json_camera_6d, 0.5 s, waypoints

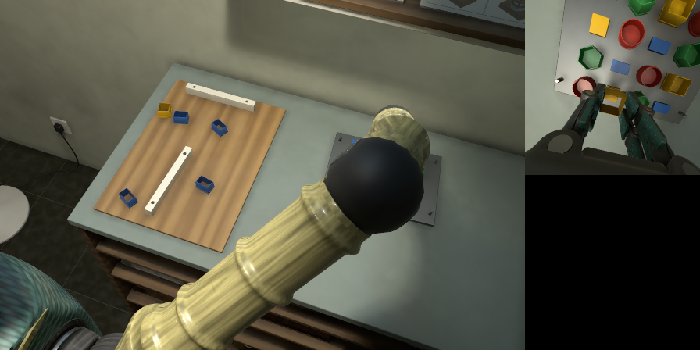R 276 24 1225, -1 56 83, 96 24 -16, 35. Base. Camera 1091, 1 -57 -82
{"arm": {"position": [0.276, 0.024, 1.225], "rotation": [0.288, -0.793, 0.536, 0.958, 0.243, -0.155], "gripper": 0.035}, "base": [0.000, 0.000, 0.000]}

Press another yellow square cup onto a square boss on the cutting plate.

{"arm": {"position": [0.275, 0.037, 1.243], "rotation": [0.288, -0.789, 0.543, 0.958, 0.245, -0.153], "gripper": 0.025}, "base": [0.000, 0.000, 0.000]}
